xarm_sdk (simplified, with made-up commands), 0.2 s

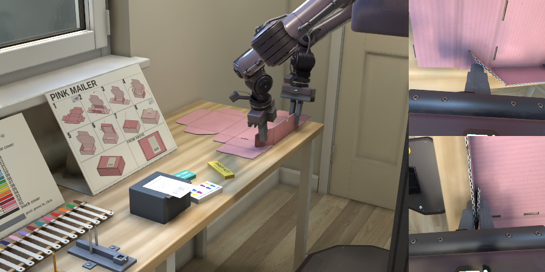R 354 -85 38, -1 24 -97, 100 -1 -1, 8. L 366 137 44, 1 -28 -96, 3 -96 28, 0. Base. Camera -362 1713 713, 48 -80 -36, -85 -52 1
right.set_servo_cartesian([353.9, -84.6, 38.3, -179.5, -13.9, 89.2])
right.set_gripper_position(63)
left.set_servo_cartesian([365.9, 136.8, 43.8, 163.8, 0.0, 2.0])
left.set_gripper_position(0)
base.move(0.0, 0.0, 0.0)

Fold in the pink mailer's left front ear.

right.set_servo_cartesian([352.8, -84.9, 37.7, -179.2, -13.9, 89.8])
right.set_gripper_position(0)
left.set_servo_cartesian([386.2, 114.8, 44.0, 163.9, -0.2, 2.2])
